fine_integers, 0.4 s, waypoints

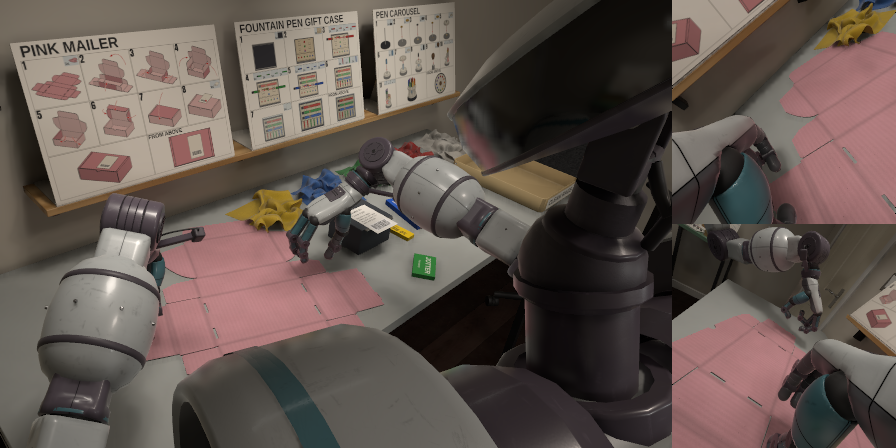R 836 -208 66, 0 17 -99, 0 99 17, 45, tips 21 25 154, 29 90 155, 6 90 154. L 800 159 55, -15 0 -99, -99 4 15, 28, tips 25 -25 133, 25 -92 135, 8 -54 93. Base. Camera -42 268 763, 73 -43 -52, -45 -89 10
83559,-20806,6565,39,-31296,-2624,4496,2110,2500,15358,2940,9038,15482,613,9034,15395,80002,15928,5518,21040,-21844,-1595,2818,2462,-2475,13273,2456,-9221,13508,849,-5443,9330,0,0,0

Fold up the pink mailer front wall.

84968,-22716,4603,-581,-31326,-2822,4524,2091,2507,15361,2937,9082,15452,616,9056,15402,83016,15991,2662,21138,-21905,-1457,2832,2466,-2458,13272,2496,-9246,13478,849,-5446,9384,-2,-1,1
